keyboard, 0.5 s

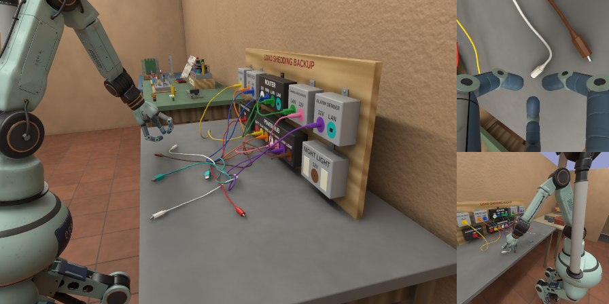R -256 357 1148, 52 83 19, -84 46 29, 27, tips 0 -21 133, 18 11 133, -19 11 133. Base. Camera 424, -1 35 93, 100 4 0

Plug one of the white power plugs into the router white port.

> f2 s3 i15 e23 j12
